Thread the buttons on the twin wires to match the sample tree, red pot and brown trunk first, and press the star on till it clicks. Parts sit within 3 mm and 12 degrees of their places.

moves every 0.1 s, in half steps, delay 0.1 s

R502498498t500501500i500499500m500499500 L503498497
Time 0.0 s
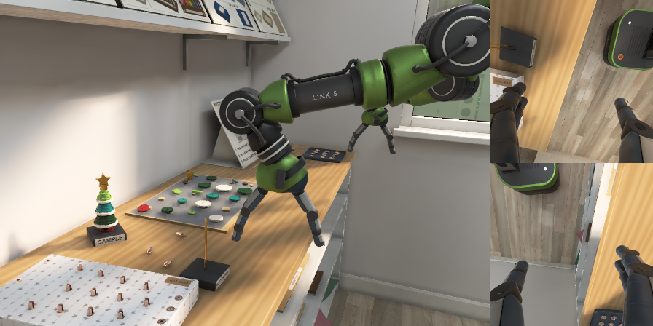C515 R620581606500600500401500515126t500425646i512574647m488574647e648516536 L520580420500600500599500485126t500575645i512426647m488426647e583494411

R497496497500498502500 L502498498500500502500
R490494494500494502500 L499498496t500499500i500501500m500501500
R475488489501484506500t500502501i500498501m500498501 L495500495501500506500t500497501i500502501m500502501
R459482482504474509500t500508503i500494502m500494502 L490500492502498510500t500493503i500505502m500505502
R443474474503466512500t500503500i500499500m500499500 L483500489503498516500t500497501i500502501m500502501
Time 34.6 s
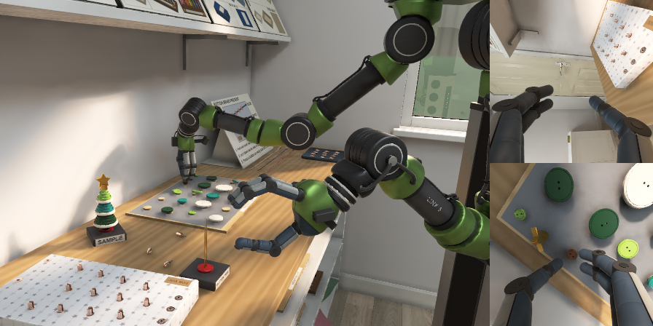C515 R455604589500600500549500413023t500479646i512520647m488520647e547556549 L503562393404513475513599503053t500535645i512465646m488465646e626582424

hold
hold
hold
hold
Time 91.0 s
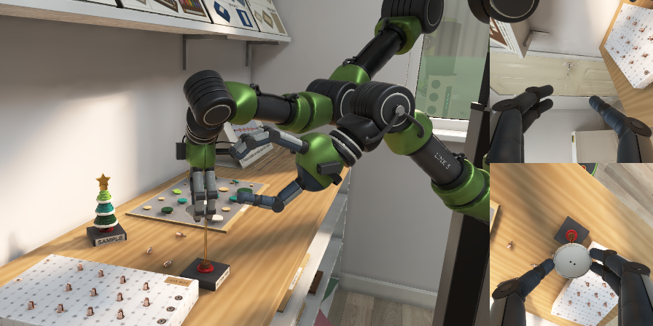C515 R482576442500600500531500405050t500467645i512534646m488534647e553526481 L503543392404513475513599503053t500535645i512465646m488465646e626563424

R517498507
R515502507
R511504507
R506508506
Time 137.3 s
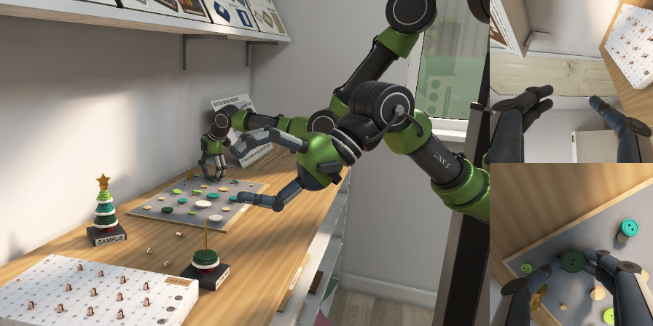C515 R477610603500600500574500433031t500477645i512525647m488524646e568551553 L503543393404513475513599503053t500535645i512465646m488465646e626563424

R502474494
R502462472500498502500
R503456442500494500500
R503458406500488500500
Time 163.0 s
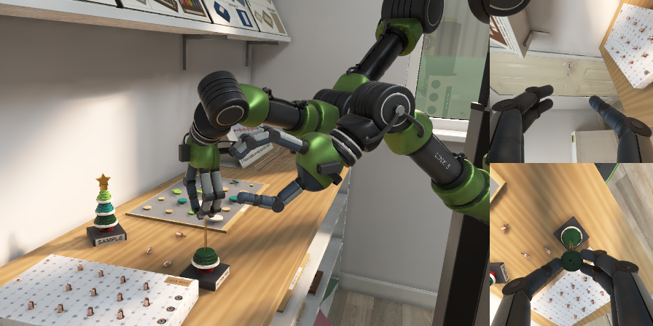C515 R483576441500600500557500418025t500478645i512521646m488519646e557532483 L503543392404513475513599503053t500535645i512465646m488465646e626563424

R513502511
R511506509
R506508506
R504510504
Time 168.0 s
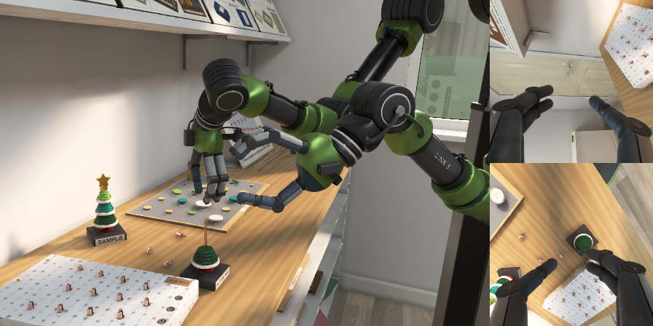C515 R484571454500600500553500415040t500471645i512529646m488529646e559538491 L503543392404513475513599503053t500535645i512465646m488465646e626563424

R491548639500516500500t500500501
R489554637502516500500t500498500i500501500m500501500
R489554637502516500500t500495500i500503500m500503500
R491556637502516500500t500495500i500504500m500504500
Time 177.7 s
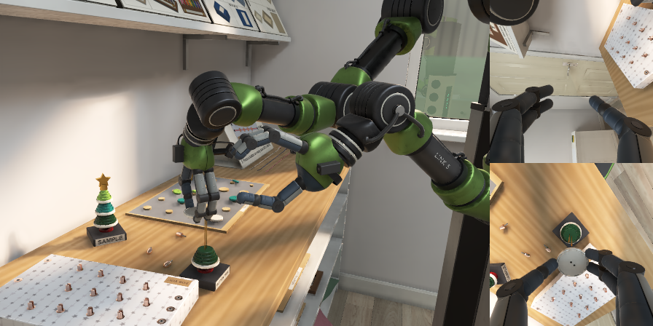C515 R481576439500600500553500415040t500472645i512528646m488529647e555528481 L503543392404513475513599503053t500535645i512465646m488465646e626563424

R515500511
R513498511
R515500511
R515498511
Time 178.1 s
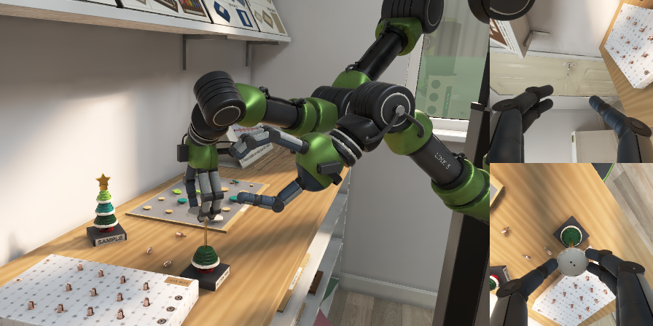C515 R483576441500600500552500414040t500472645i512528646m488529647e556530482 L503543392404513475513599503053t500535645i512465646m488465646e626563424

R515498511
R513498509
R511504509
R509508507
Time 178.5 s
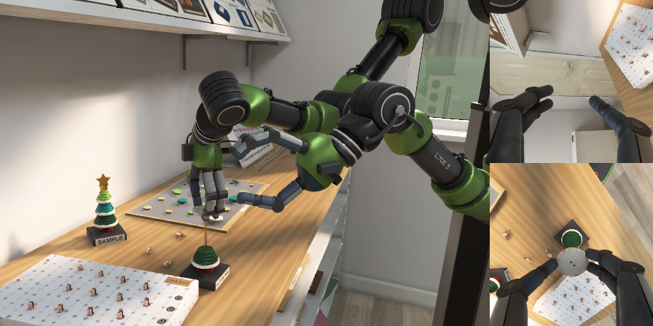C515 R484576442500600500552500414040t500472645i512528646m488529647e558533484 L503543392404513475513599503053t500535645i512465646m488465646e626563424

R506512504
R504512502
R502512502
R502512502
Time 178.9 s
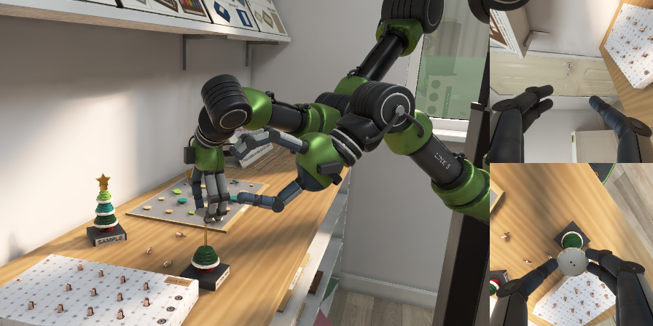C515 R485578443500600500552500414040t500472645i512528646m488529647e559534484 L503543392404513475513599503053t500535645i512465646m488465646e626563424

R502514502t500515496m500485496
R502512502
R502512502
R502508502
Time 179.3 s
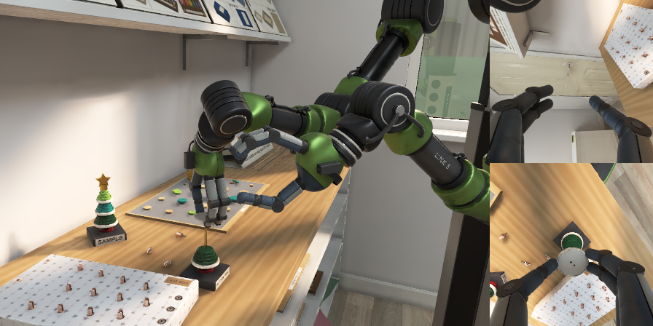C515 R485581443500600500552500414040t500472645i512528646m488529647e559534484 L503543392404513475513599503053t500535645i512465646m488465646e626563424

hold
hold
hold
R502506502
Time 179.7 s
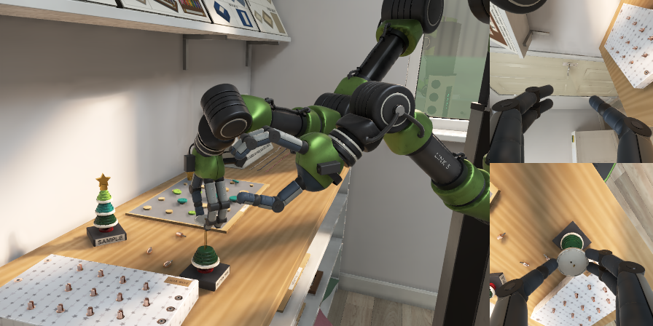C515 R485582443500600500552500414040t500472645i512528646m488529647e559534484 L503543392404513475513599503053t500535645i512465646m488465646e626563424

R502514502
R502532504
R502546504
R502558502
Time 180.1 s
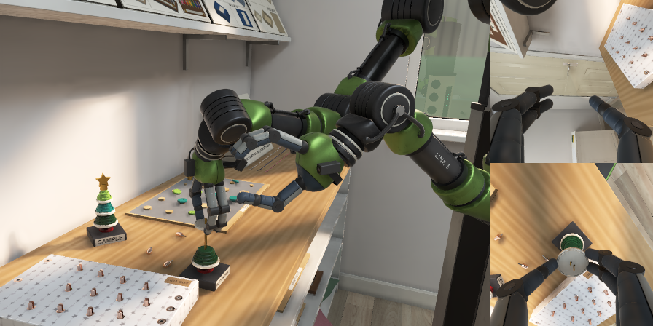C515 R485585443500600500552500414040t500472645i512528646m488529647e559534485 L503543392404513475513599503053t500535645i512465646m488465646e626563424

R502558502
R502548502
R502534502
R502520502
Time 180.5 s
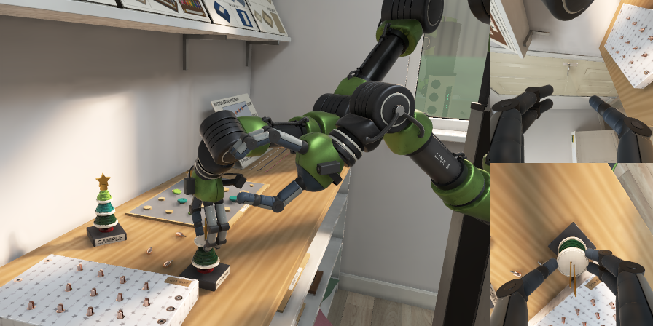C515 R485595443500600500552500414040t500472645i512528646m488529647e559534485 L503543392404513475513599503053t500535645i512465646m488465646e626563424

Rt500511497i500490497m500489497
Rt500504499i500497499m500496499
Rt500499500i500501500m500501500
Rt500498500i500502500m500502500
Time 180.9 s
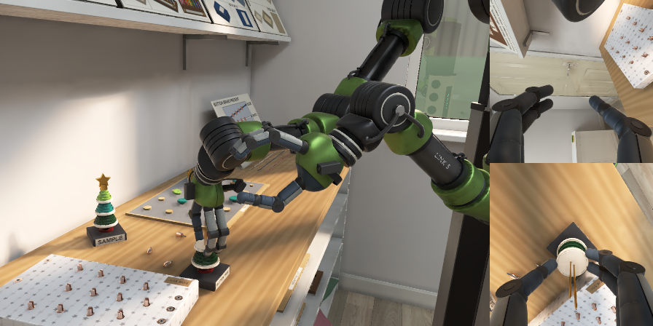C515 R485596443500600500552500414043t500470645i512529646m488530647e559534485 L503543392404513475513599503053t500535645i512465646m488465646e626563424

Rt500497500i500503500m500503500
Rt500497500i500504500m500504500
Rt500497500
Rm500502500
Rt500498500
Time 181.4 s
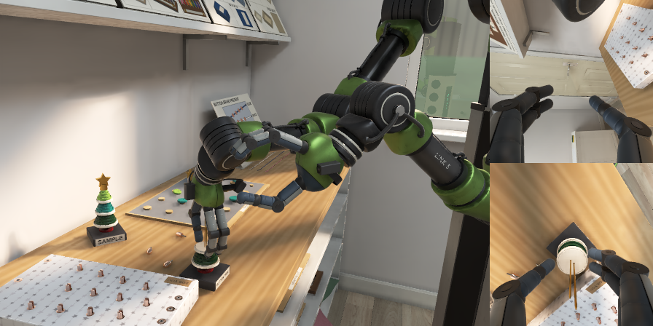C515 R485596443500600500552500414051t500466645i512533646m488534647e559534485 L503543392404513475513599503053t500535645i512465646m488465646e626563424

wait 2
R502486502i500501500
R502472502t500499501
R502446502
R502422502
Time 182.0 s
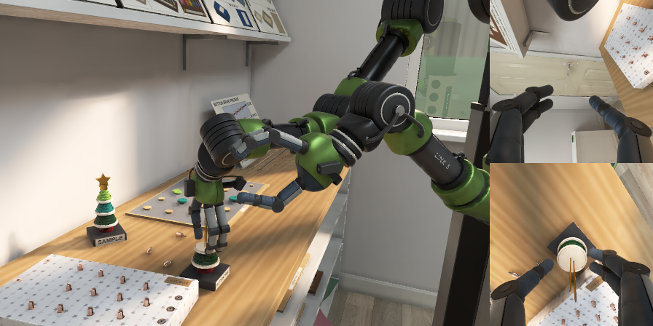C515 R485594443500600500552500414052t500465645i512534646m488534647e559535485 L503543392404513475513599503053t500535645i512465646m488465646e626563424

R502402504
R503394508500502500500
R502406532500506500500
R501428562500512500500
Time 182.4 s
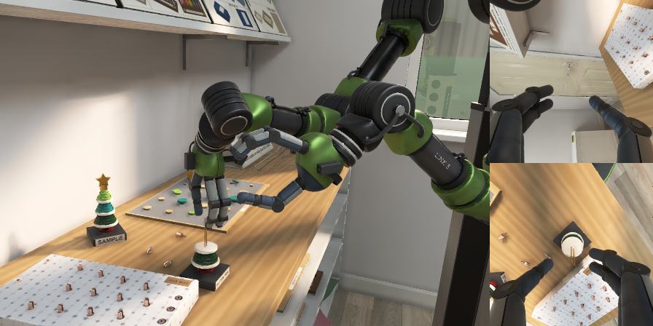C515 R485579443500600500551500414053t500465646i512534646m488534647e559534485 L503543392404513475513599503053t500535645i512465646m488465646e626563424

R499462596498520502500
R499492618498524504500
R500516632496526506500
R500530634498526506500t500501499m500499500
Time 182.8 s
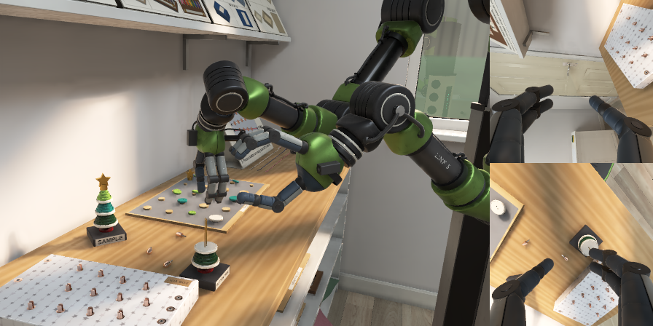C515 R485573458498600499542500409053t500465646i512534646m488534647e560539491 L503543392404513475513599503053t500535645i512465646m488465646e626563424

R500538634498526504500t500501500i500499500
R500540634500526502500t500501500i500500501
R498542635502526498500i500499500
R498542635502526496500
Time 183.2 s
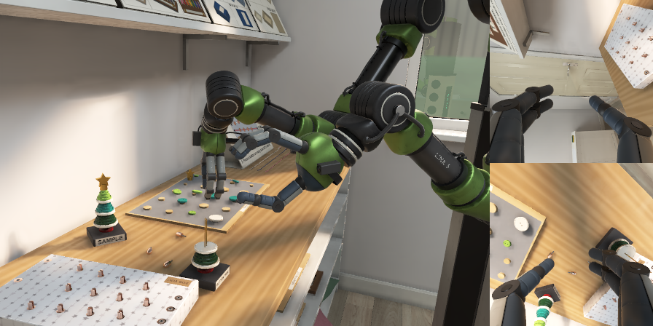C515 R484579479496600498529500404051t500466646i512534647m488533647e564547503 L503543392404513475513599503053t500535645i512465646m488465646e626563424

R498542633502526494500i500499500
R498542633501526492500t500501500
R498542633502526494500i500499500m500499500
R498542633502528496500
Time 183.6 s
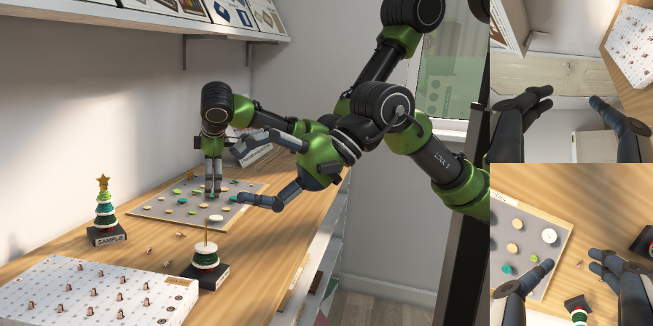C515 R484586501499600499514499401050t500466646i512533647m488533647e565551512 L503543392404513475513599503053t500535645i512465646m488465646e626563424

R498542635502528500500
R500542634500526500500t500501500
R500542632500526500500i500499500m500499500
R500544632500526500500
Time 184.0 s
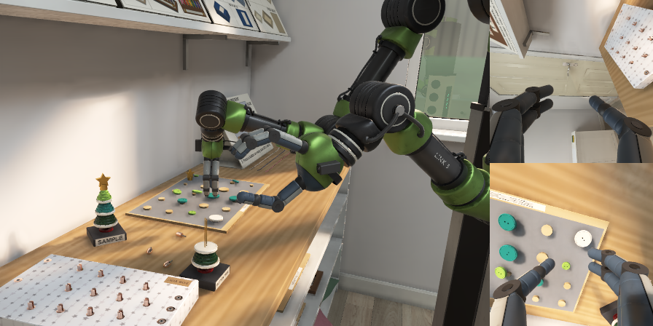C515 R483593522500600499499499400049t500467646i512533646m488533647e566553521 L503543392404513475513599503053t500535645i512465646m488465646e626563424

R500544632502526500500
R498542631502526502500
R499538622502524502500
R500532608500522502500t500501500m500499500
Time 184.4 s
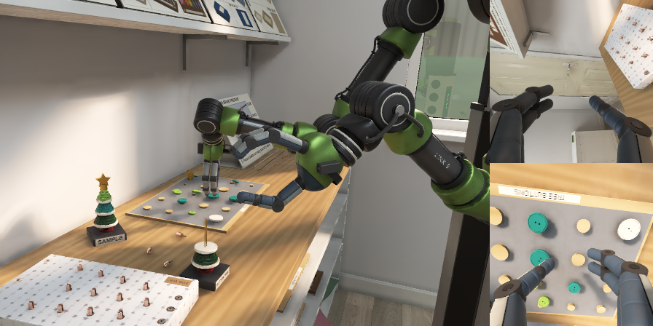C515 R483600543500600499485499401048t500467646i512532647m488532647e566553528 L503543392404513475513599503053t500535645i512465646m488465646e626563424

R501524584500516500500i500499500
R501518560500512500500
R501510534
hold
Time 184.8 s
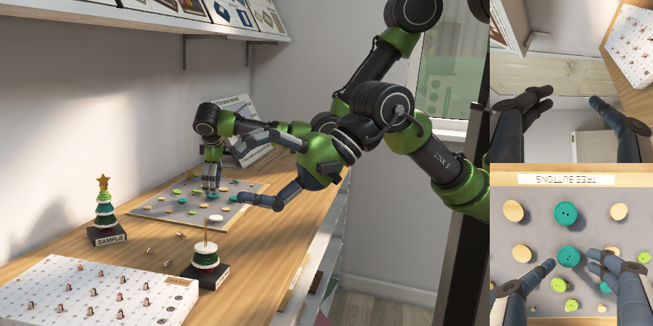C515 R482604557500600499476499403047t500468646i512531647m488531647e564552534 L503543392404513475513599503053t500535645i512465646m488465646e626563424

hold
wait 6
R502498498
R502498496
hold
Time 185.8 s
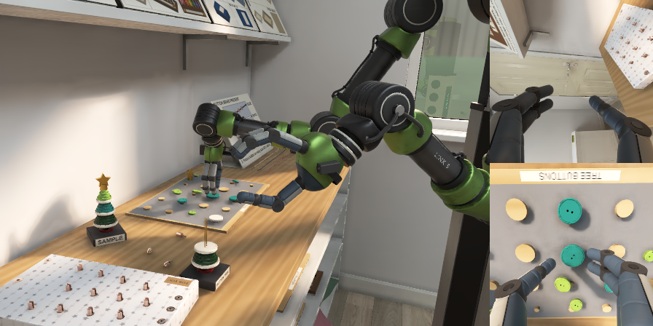C515 R482605558500600499475499403046t500468646i512531647m488531647e564552534 L503543392404513475513599503053t500535645i512465646m488465646e626563424

hold
hold
hold
R502504500
R500510500
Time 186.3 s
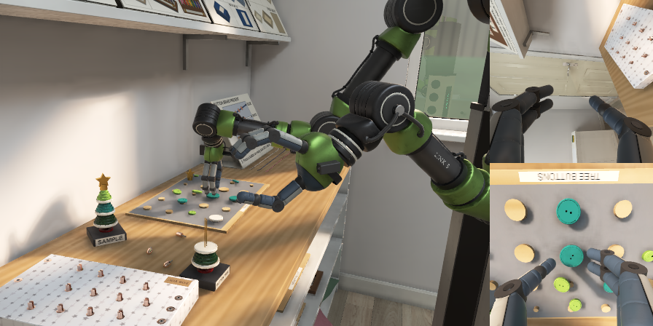C515 R482605557500600499475499403046t500468646i512531647m488531647e564552534 L503543392404513475513599503053t500535645i512465646m488465646e626563424

R500520500502500500500
R500524498
R500524498
R500520498
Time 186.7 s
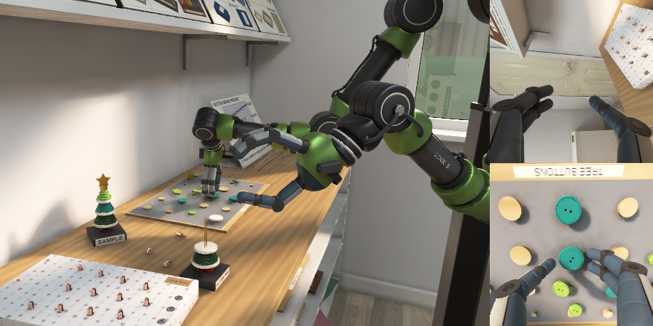C515 R482608557500600500475500403046t500468646i512531647m488531647e564552534 L503543392404513475513599503053t500535645i512465646m488465646e626563424

R500512500
hold
hold
hold
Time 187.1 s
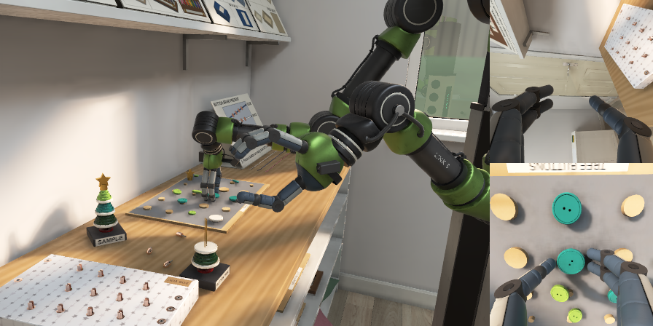C515 R482610557500600500475500403046t500468646i512531647m488531647e563552534 L503543392404513475513599503053t500535645i512465646m488465646e626563424

Rt500505500i500495500m500495500
hold
Rt500505500i500495500m500495500
Rt500505500i500495500m500495500
Rt500501500i500495500m500495500
Rt500504499i500498499m500497499
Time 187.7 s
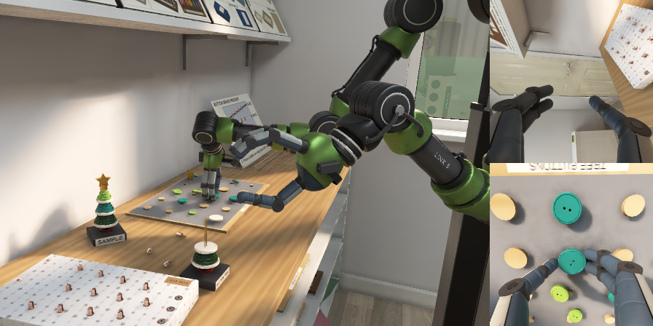C515 R482610557500600500475500403037t500473646i512526647m488526647e563552534 L503543392404513475513599503053t500535645i512465646m488465646e626563424

Rt500510497i500494498m500493498
Rt500517494i500490497m500490497
Rt500517494i500488497m500488497
Ri500487497
Rm500487496
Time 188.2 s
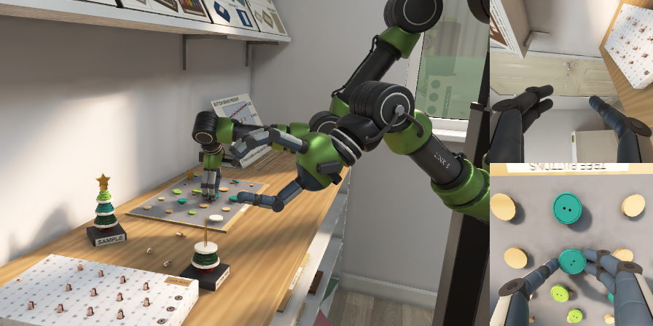C515 R482610557500600500475500403034t500475645i512526646m488526647e563552534 L503543392404513475513599503053t500535645i512465646m488465646e626563424

Ri500486496
hold
hold
R502486500
R504474496500498500500
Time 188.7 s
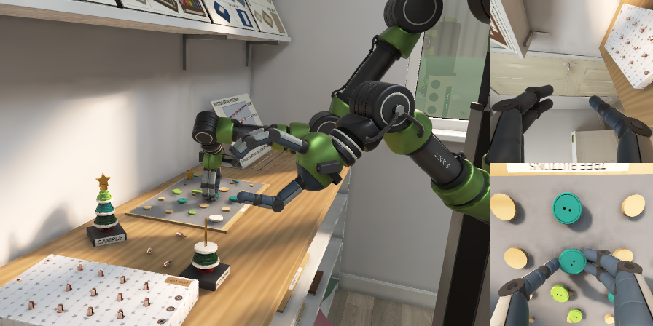C515 R482610557500600500475500403034t500475645i512526646m488525647e563552534 L503543392404513475513599503053t500535645i512465646m488465646e626563424

R504462476500488502500
R504456452500478500500
R504458427500466500500
R505464411500458500500
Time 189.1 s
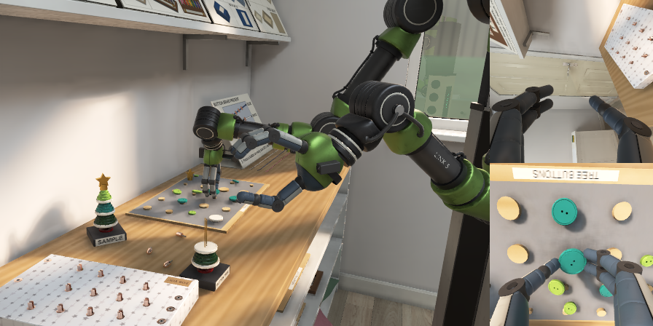C515 R482605554500600500480500402034t500475645i512526646m488525647e565553533 L503543393404513475513599503053t500535645i512465646m488465646e626563424

R507470403500452500500
R506472399500450500500
R506472399500450500500
R506472399500450500500
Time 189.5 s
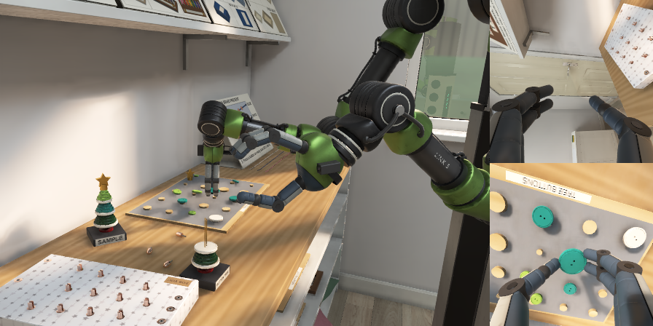C515 R483600539500600501504501400034t500475645i512526646m488525646e569555528 L503543392404513475513599503053t500535645i512465646m488465646e626563424

R506472399500450500500
R506472399500450500500
R506472399500450500500
R506472399498450500500
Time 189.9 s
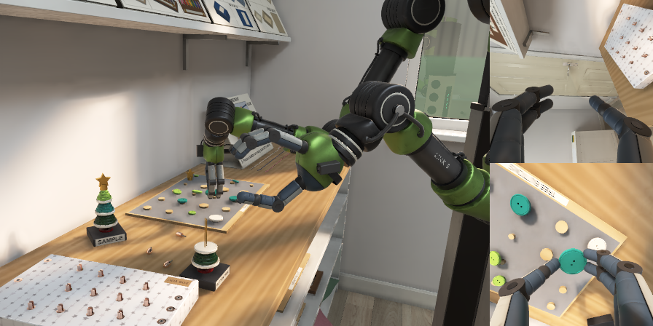C515 R483596523500600501532501405034t500475645i512526646m488525646e572556523 L503543392404513475513599503053t500535645i512465646m488465646e626563424

R506472399498450500500
R506472399498450500500
R506472399500450500500
R504472401500450500500
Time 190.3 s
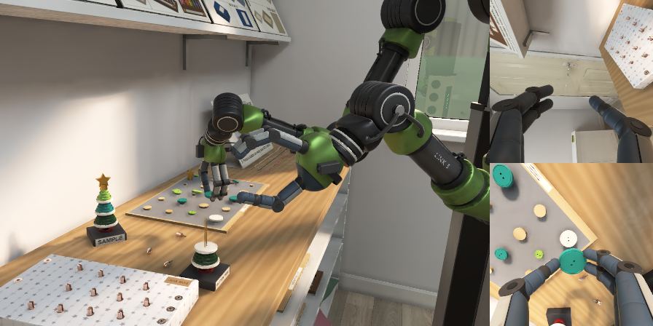C515 R484591507500600500557501418034t500475645i512526646m488525646e574556518 L503543392404513475513599503053t500535645i512465646m488465646e626563424

R504472399500450500500
R506472399498450500500
R506472399498450500500
R506472399498450500500
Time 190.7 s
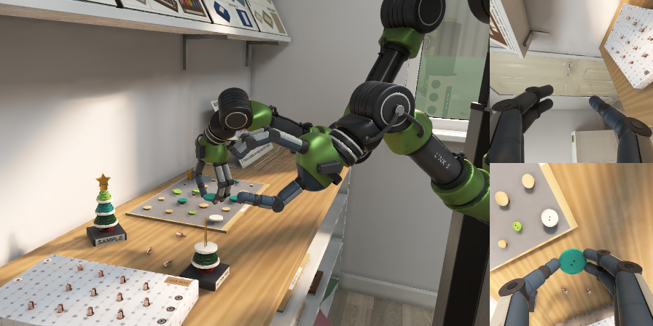C515 R484587490500600501578501437034t500475645i512526646m488525646e574555513 L503543392404513475513599503053t500535645i512465646m488465646e626563424

R506470401500450500500
R506470401500450500500
R506472401500450500500t500514496
R506472399498450500500
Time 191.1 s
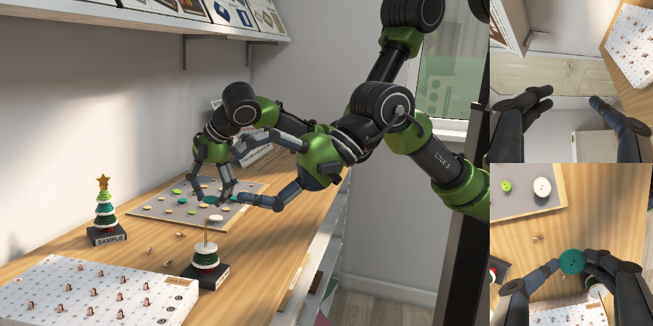C515 R485583474500600501592500461034t500475645i512526646m488525646e572553508 L503543392404513475513599503053t500535645i512465646m488465646e626563424

R506472399498450500500
R506472401498450500500
R506474401500450500500
R506480401500450500500
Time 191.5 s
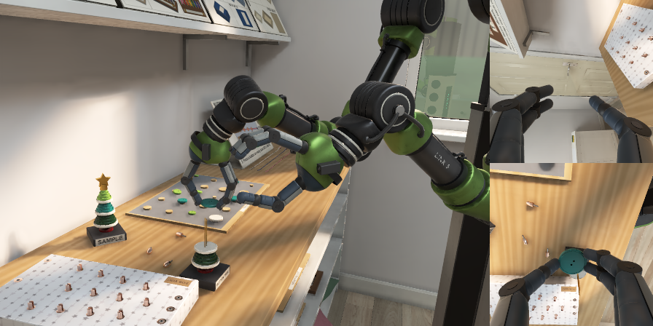C515 R486578458500600501599500488034t500475645i512526646m488525646e570551502 L503543392404513475513599503053t500535645i512465646m488465646e626563424

R505488407498452500500
R505496415498456500500
R505502435498466500500
R504502454498476500500
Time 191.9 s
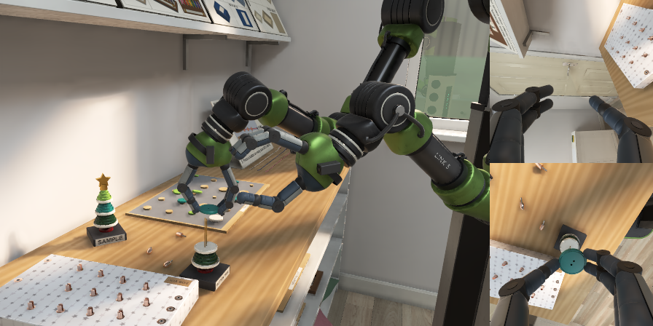C515 R486576442500600501599500515034t500475645i512526646m488525646e568547496 L503543392404513475513599503053t500535645i512465646m488465646e626563424

hold
R501500490
hold
hold
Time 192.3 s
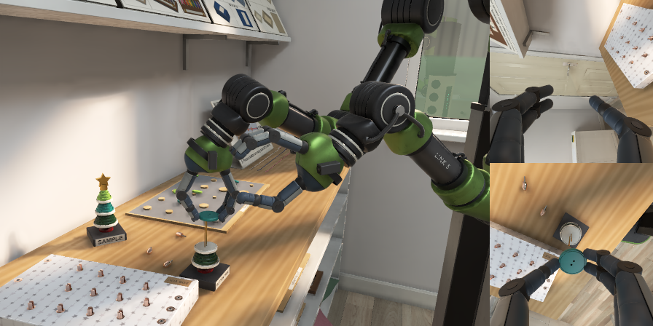C515 R487577436500600501597500526034t500475645i512526646m488525646e567545494 L503543392404513475513599503053t500535645i512465646m488465646e626563424

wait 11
R502498504
hold
hold
hold
hold
hold
hold
R502498504
R501498508
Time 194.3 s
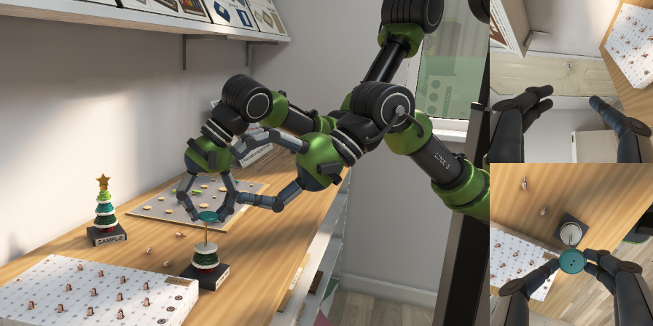C515 R487577436500600500597500526034t500475645i512526646m488525646e567545494 L503543392404513475513599503053t500535645i512465646m488465646e626563424

R501498510
R499498514
R499498514
R497498516
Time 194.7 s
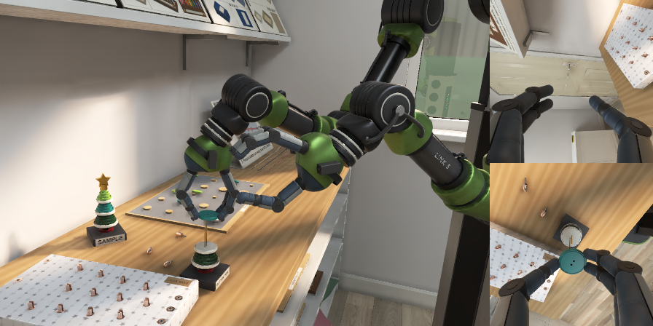C515 R486577437500600500597500526034t500475645i512526646m488525646e567546494 L503543392404513475513599503053t500535645i512465646m488465646e626563424

R499500516
R499500516
R499500516
R497498516500498500500
